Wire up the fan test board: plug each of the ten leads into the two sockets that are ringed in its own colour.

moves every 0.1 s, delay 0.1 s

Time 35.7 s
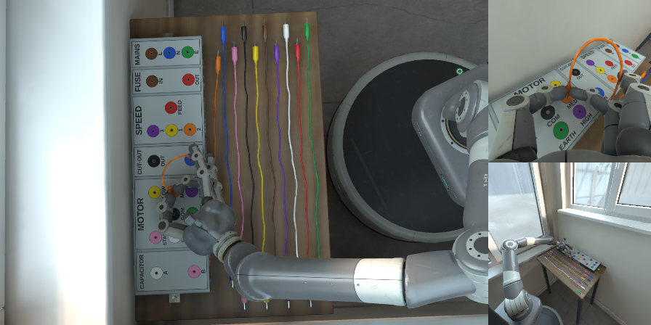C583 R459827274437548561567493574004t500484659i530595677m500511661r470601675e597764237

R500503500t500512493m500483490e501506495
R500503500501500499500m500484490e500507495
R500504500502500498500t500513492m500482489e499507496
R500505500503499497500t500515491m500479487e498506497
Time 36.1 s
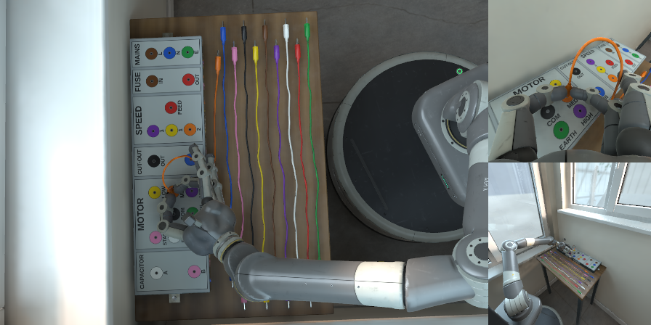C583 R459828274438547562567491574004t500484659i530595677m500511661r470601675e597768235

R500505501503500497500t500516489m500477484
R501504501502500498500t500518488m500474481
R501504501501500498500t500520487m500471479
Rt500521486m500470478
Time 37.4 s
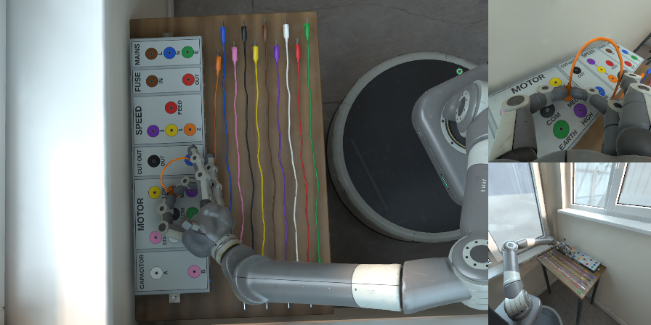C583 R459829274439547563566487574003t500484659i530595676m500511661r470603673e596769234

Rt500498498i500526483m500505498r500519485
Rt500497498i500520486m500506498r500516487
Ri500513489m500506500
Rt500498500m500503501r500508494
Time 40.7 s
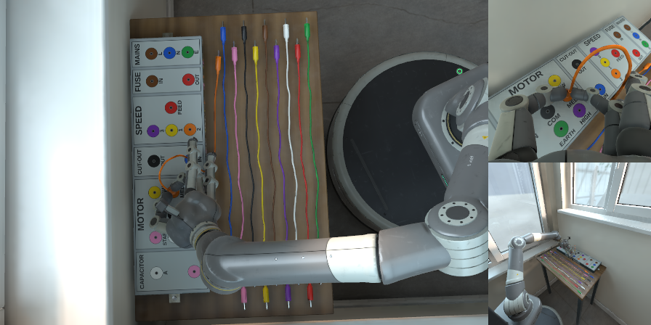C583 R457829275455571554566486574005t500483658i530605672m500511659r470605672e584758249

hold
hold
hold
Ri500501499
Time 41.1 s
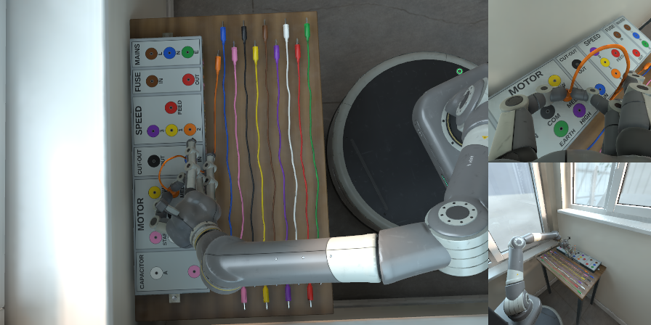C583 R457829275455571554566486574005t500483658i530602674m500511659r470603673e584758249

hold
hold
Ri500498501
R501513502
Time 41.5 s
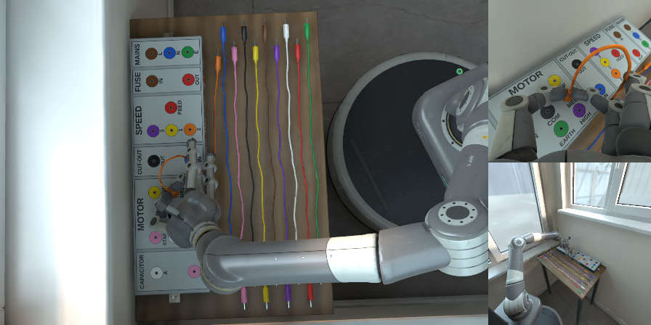C583 R457829275455571554566486574005t500483658i530602673m500511659r470603673e584758249

R501507503
R501501503i500498501m500468476r500506496
R501500503t500517489i500505497m500476483
R501500503t500507495i500514491m500493494r500512492
Rt500499499i500516490m500505500r500519486
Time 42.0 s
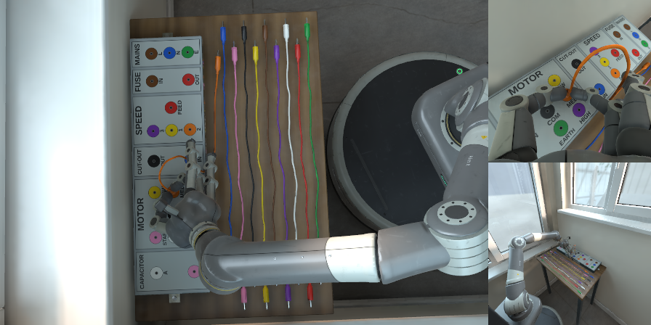C583 R457829275456571554566485574004t500483658i530603673m500511660r470605672e584758249

Rt500497499i500519486m500507500
Ri500512491m500508502r500509492
Rt500498500i500508493m500505501r500505496
Rm500502500r500505496
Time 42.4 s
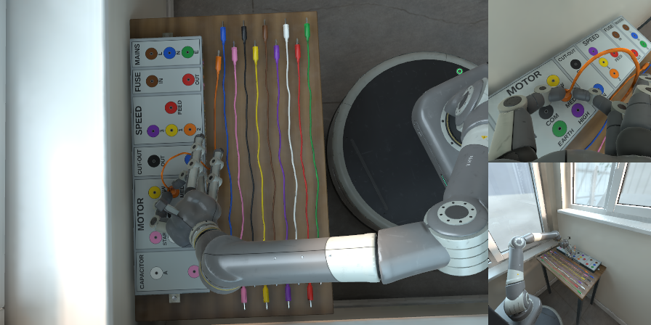C583 R458829276456571555566484573012t500480657i530621660m500516660r470620661e584758249

R501499499r500503497
R505492495m500499500r500504496
R510485491
R515478487t500501500
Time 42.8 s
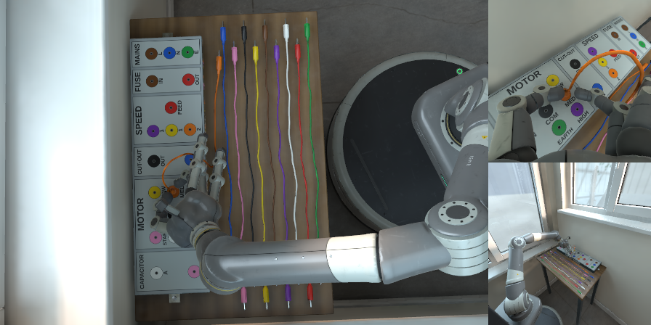C583 R458828275456571555566484573015t500479658i530625657m500518660r470622659e585757249

R516475486
R515470489497502503500
R511465498493504505500
R504462517488507508500
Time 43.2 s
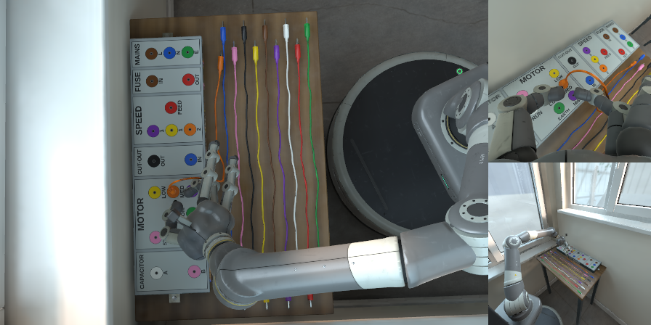C583 R465816269455571554567487573014t500480658i530625657m500517660r470624657e592752250

R496464535483510511500
R493475548480512512500
R492486555477513513500e505473541
R491492556476513513500e503475544
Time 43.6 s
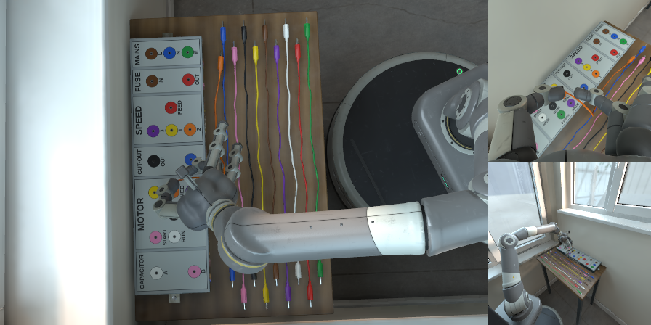C583 R464801285450576541578519560014t500480657i530625657m500517660r470624657e597738267

R492493555476513511500
R492493554475514510500
R492493554475514509500
R492493556475514507500e490494529
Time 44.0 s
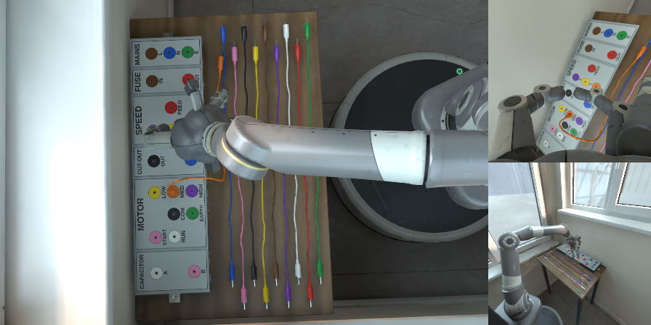C583 R460799306444579525582547533014t500480657i530625657m500517660r470624657e597732281

R492495556476513506500e483501517
R492506550478511505500e480503516
R493519543481509503500
R495531531487507502500
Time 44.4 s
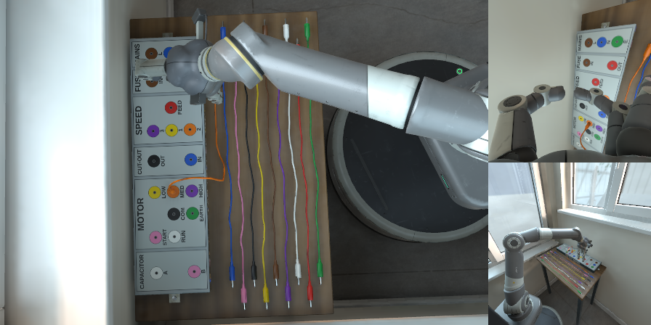C583 R456799332440580505579561493014t500480657i530625657m500517660r470624657e588732293

R497539518492504501500
R499534507
R500524502499500500500
R501512499
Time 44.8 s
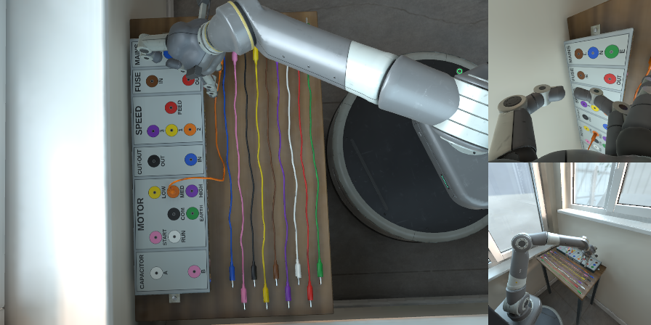C583 R455813339439579500578560482014t500480657i530625657m500517660r470624657e582734296

hold
hold
R500500500
hold
R501505500
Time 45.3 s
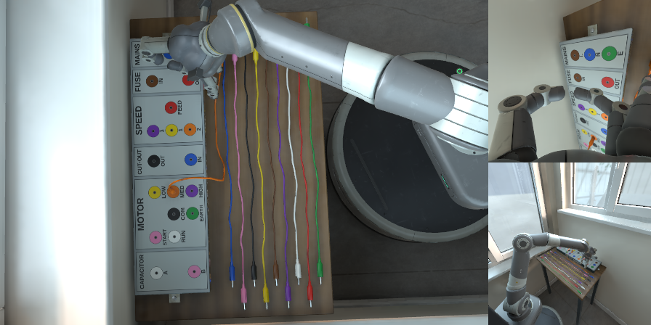C583 R455815339439579500578560482014t500480657i530625657m500517660r470624657e582734296

R502512500
R502516500
R502517500
R502514500
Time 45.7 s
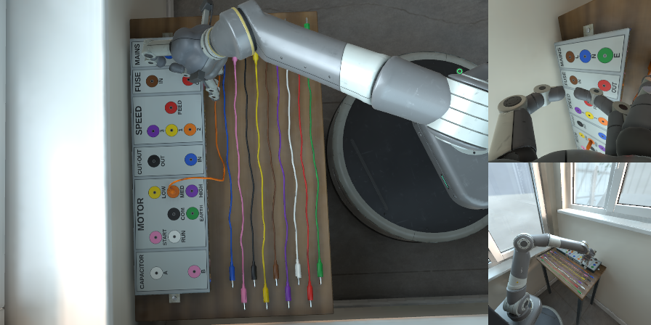C583 R456821339439579500578560482014t500480657i530625657m500517660r470624657e581734296

R501509501
R500505503
R500501507
R500500512
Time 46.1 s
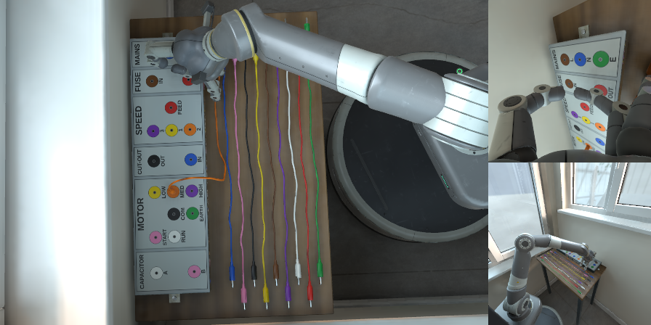C583 R456824341439579500578560482014t500480657i530625657m500517660r470624657e580735296

R500500516
R499500516
R499500516
R499500516
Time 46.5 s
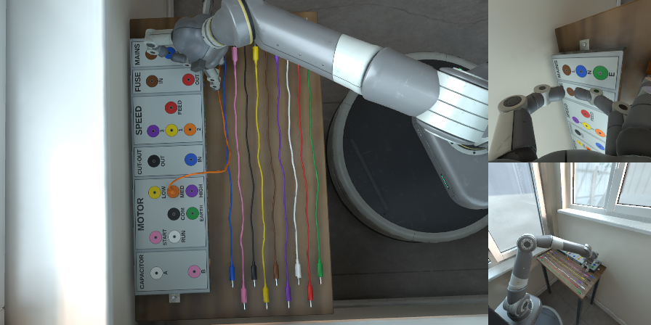C583 R456824347439579500578560482014t500480657i530625657m500517660r470624657e578736298

R499500516
R500500517
R500500516
R500499514i500499500
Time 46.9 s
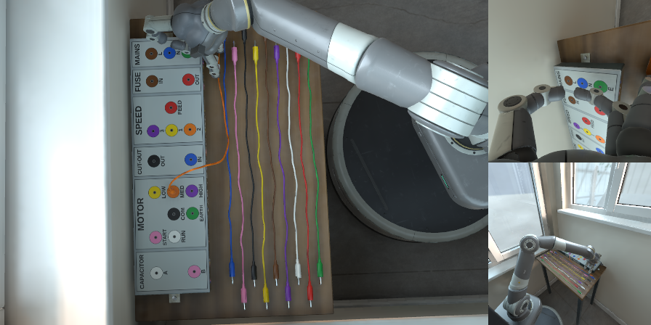C583 R456824354439579500578560482014t500480657i530625657m500517660r470624657e575737301

R500499511
R500498505
R500495500i500501499
R500490498i500501500
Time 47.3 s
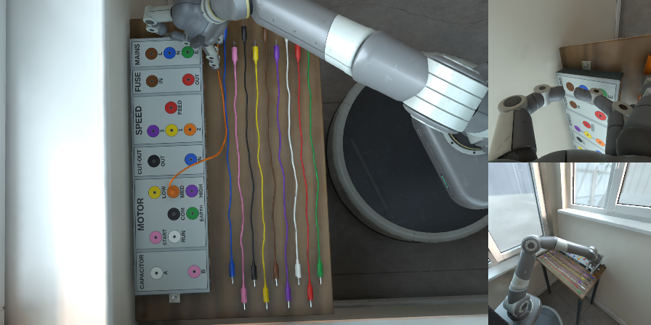C583 R456823358439579500578560482014t500480658i530624657m500517660r470624657e574737303

R500486499
R500484500
R500484500
R500489499
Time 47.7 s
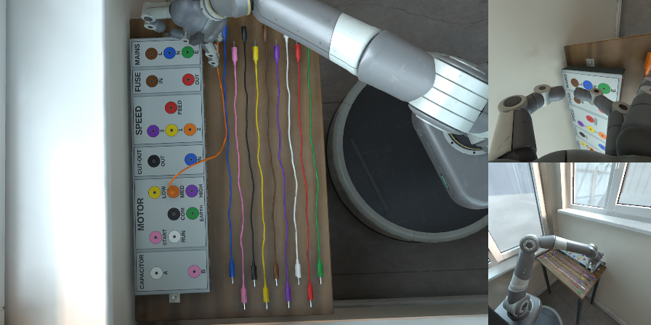C583 R456817357439579500578560482014t500480658i530625657m500517660r470624657e576736303

hold
hold
R504491501502502496500t500499500m500502500
R509480502504504491500
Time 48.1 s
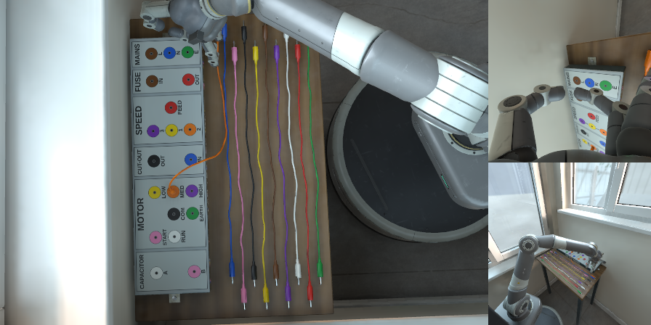C583 R456814358441581501579558481014t500480658i530625657m500517660r470624657e577736302

R515474501506506484500
R519475503509508478500t500499500
R524486503511510475500
R528501504511511474500
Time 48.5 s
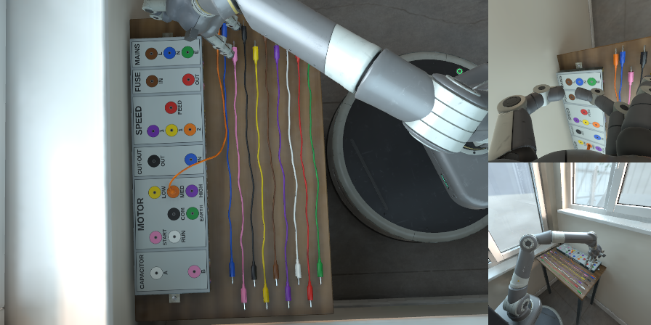C583 R466805359467593517591536478017t500479658i530625657m500519660r470624657e571740294

R526514505511511473500
R523523504512510473500
R519532503512510473500
R517538503511510474500
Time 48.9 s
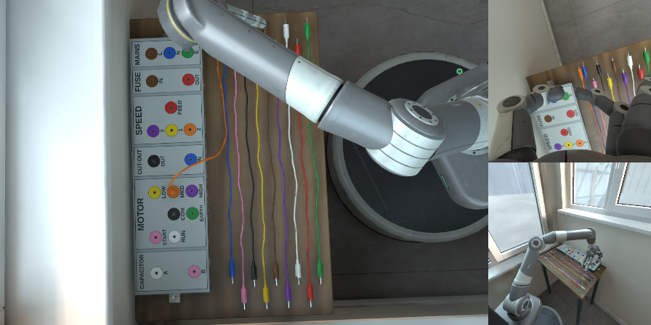C583 R476812361503594534595508468017t500479658i530625657m500519660r470624657e561750289

R513543503508508481500
R511542502505505489500
R508531501
R503521500
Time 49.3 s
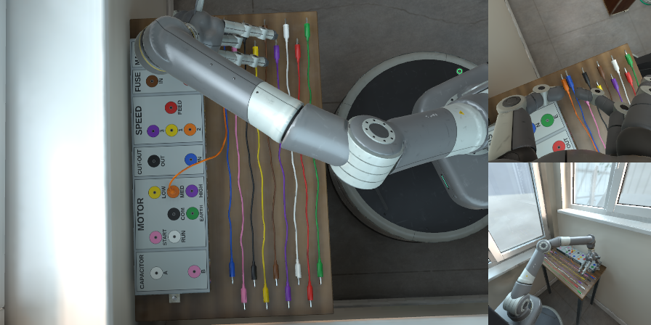C583 R482830362529586542591490459017t500479658i530625657m500519660r470624657e548767284

R500509499
R500503500
R500500500
hold
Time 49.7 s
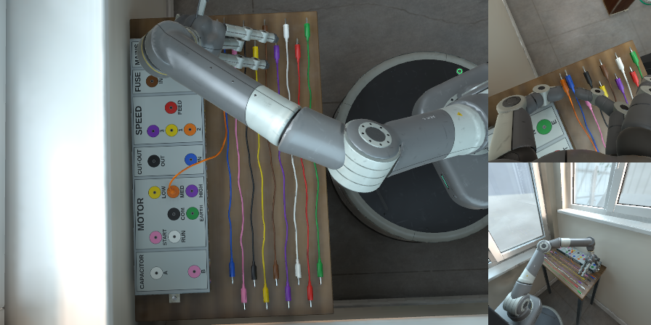C583 R482833362529586542591490459017t500479658i530625657m500519660r470624657e548767284

hold
hold
Re502496504
R500500500e504489510
Re506485514
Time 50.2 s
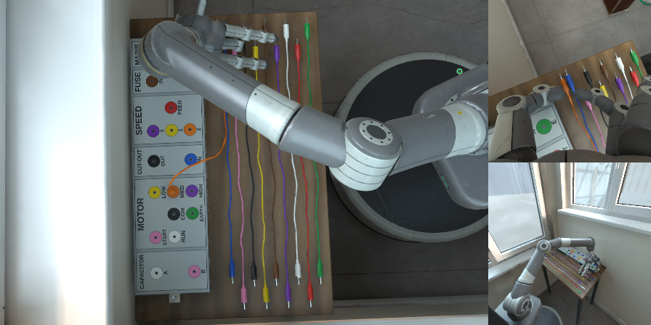C583 R482833362529586542591490459017t500479658i530625657m500519660r470624657e548767284

Re506486515
Re506487515
Re505488516
Re505489516
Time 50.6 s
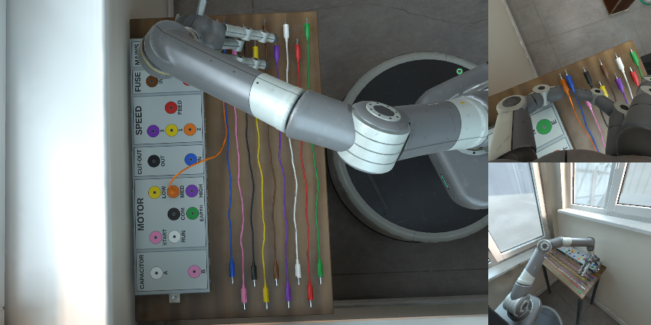C583 R482833362529586542591490459017t500479658i530625657m500519660r470624657e551760291

Re505490516
Re505490516
Re504491516
Re504492516
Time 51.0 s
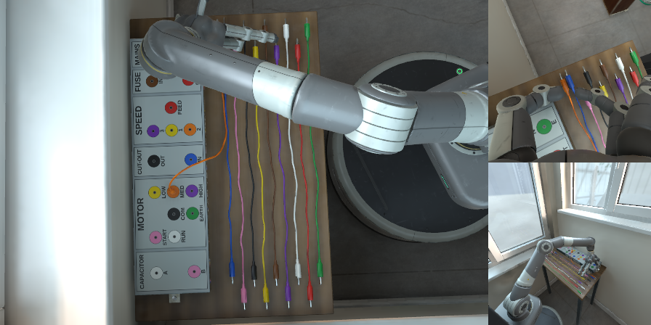C583 R482833362529586542591490459017t500479658i530625657m500519660r470624657e553756298

Re504493516
hold
hold
hold
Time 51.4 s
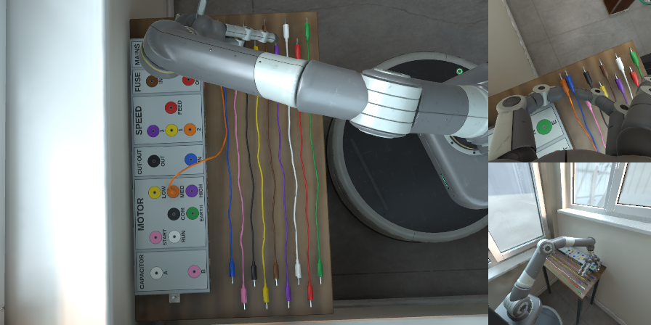C583 R482833362529586542591490459017t500479658i530625657m500519660r470624657e554753304

R499507501499500497500
R499515503498500494500
R499521503498500495500
R499520502499500497500
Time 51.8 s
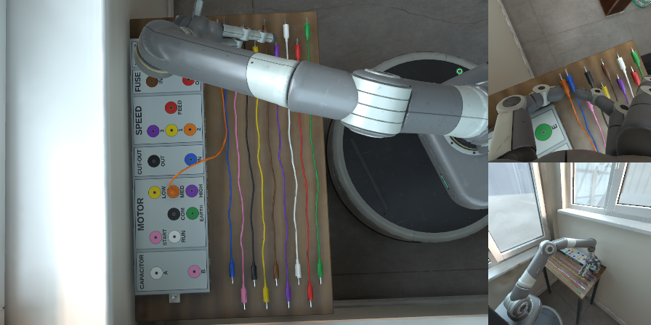C583 R482838363534585540590483459017t500479658i530625657m500519660r470624657e550758305

R500516501
R500513500
hold
hold
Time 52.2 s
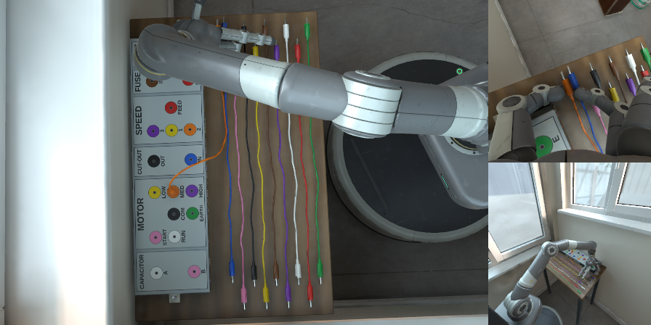C583 R482843363535585540590482459016t500479657i530625657m500519660r470624657e548760305

hold
Rt500504501m500496501
Rm500495500
R500501500t500505500m500495500
Rt500504500m500495500
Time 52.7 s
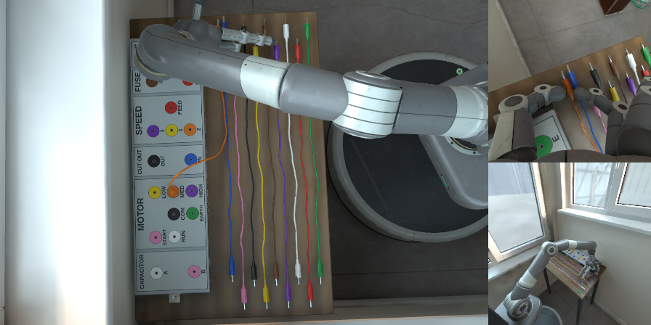C583 R482843363535585540590482459010t500482658i530625657m500516660r470624657e548760305

Rt500499500m500495500
Rt500501499m500497499
R501500500t500503498i500498502m500495497r500496504
R500495500i500496504m500495497r500494505
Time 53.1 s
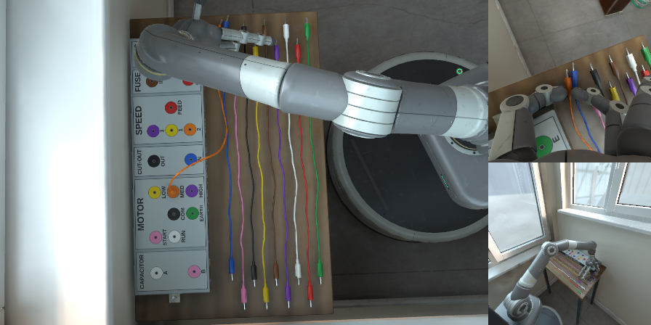C583 R482844363535585540590482459005t500483657i530624657m500512659r470624657e548760305

R500488500t500504498i500494505m500494497r500493506
R500482500t500505498i500494505m500493497r500494505
R500479500i500493506r500492506
R500480500t500506497i500492506m500492496r500492506
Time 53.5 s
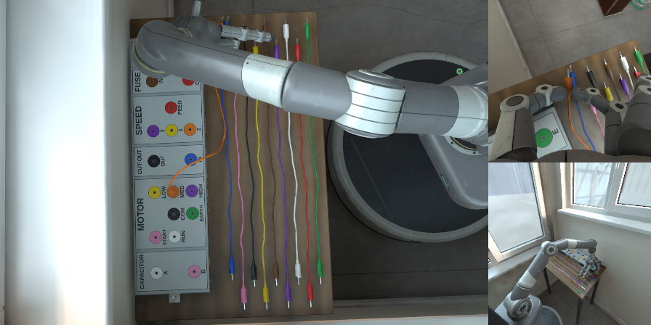C583 R482838363535585540590482459005t500484658i530618662m500512660r470617663e549759305

R500484500i500492506r500492506e504495504
R500489500i500493505r500492505
R500494500500500500500i500493504r500493504
R500498499
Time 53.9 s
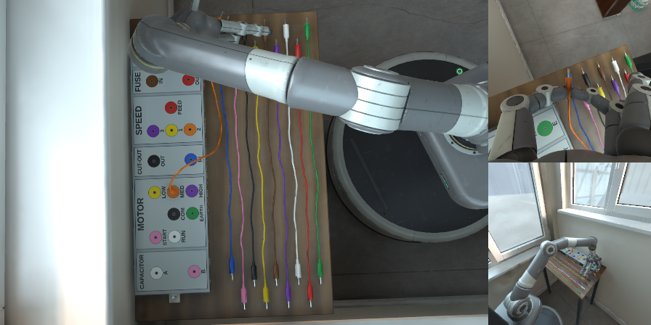C583 R482832363535585539590482459004t500484658i530610669m500512660r470607670e551757306

Ri500496502r500495503
Ri500494503r500494503
Ri500493503
R499498500499500501500t500507497i500494503m500490495
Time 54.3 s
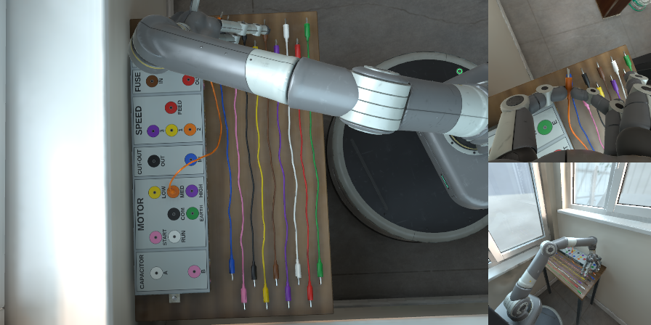C583 R482831363535585540590482459004t500484658i530601673m500512660r470599674e551757306

R497489498497501504500t500509496i500495502m500487493r500497501
R494478495493502507500t500509495i500496502r500497501
R491466493488504512500m500486492r500497501
R488459492484505516500t500510494m500484491
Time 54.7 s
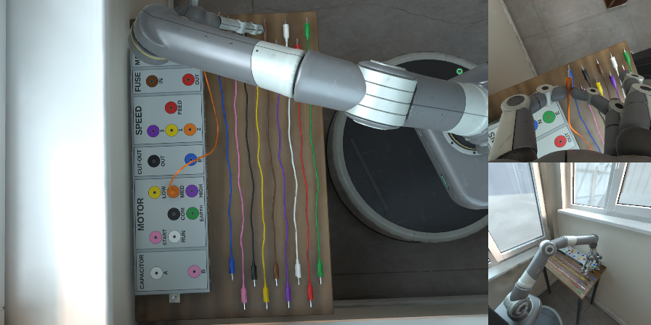C583 R480825361528590532590486459004t500484658i530596675m500512660r470596676e553754307

R486460489481506518500t500512493m500482489
R483467487480507519500t500513492m500480488
R480477483479507519500t500514491i500501499m500479487r500501499
R480485478478507519500i500503499r500503499
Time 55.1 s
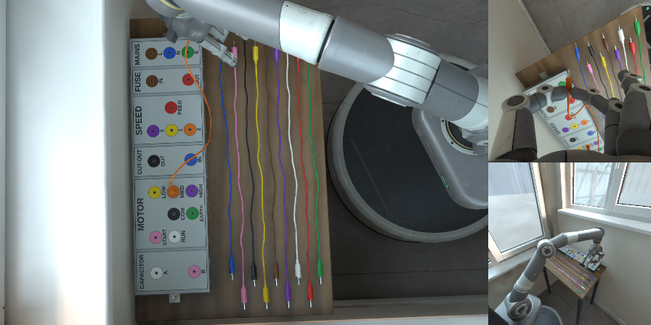C583 R472809355504600504588498452004t500484659i530595676m500512660r470595676e560747316

R485492472477506518500t500515490i500504498m500478486r500504498
R493496468477506518500i500504498r500504498
R500498465477507517500t500516490m500477485
R503499463476507517500
